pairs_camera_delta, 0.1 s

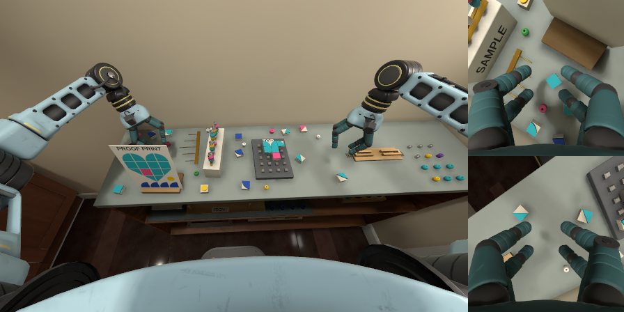R 372 -38 544, -12 72 68, -88 -40 26, 36, tips 19 -26 131, 19 26 131, -19 26 131, -19 -26 131. L -276 -50 570, 36 73 58, -84 52 -13, 36, tips 19 26 131, 19 -26 131, -19 -26 131, -19 26 131. Base. Head -3 56. Camera 572, 0 -55 -83

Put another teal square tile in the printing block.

R: position x=+0 y=+0 z=+0 grip=+1 thumb thumb_x=+0 thumb_y=+0 thumb_z=+0 index index_x=+0 index_y=+0 index_z=+0 middle middle_x=+0 middle_y=-1 middle_z=+0 ring ring_x=+0 ring_y=+0 ring_z=+0 | L: position x=+7 y=+21 z=+27 rotation rx=-6.1 ry=-7.4 rz=-24.5 grip=+1 thumb thumb_x=+0 thumb_y=+0 thumb_z=+0 index index_x=+0 index_y=+0 index_z=+0 middle middle_x=+0 middle_y=+0 middle_z=+0 ring ring_x=+0 ring_y=+0 ring_z=+0 | base forward=+0 left=+0 turn_left=+0.0
